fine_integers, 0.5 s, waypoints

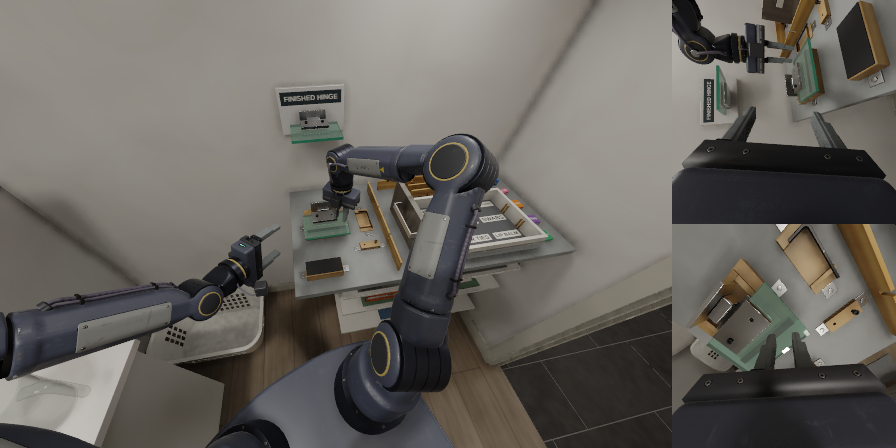R 502 -315 98, 0 0 -100, -83 -55 0, 22. L 447 -76 173, 52 -81 -28, -15 24 -96, 80. Base. Head -29 48. Camera 42 -39 655, 58 -33 -74, -49 -87 0
50243,-31540,9800,-27683,14810,-8,2231,44669,-7592,17254,-6365,21858,-16309,7972,0,0,0,-5095,8351

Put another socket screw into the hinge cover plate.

46644,-34319,9723,-31357,1395,37,2231,44664,-7579,17260,-6368,21856,-16303,7972,5,12,5,-5091,8350
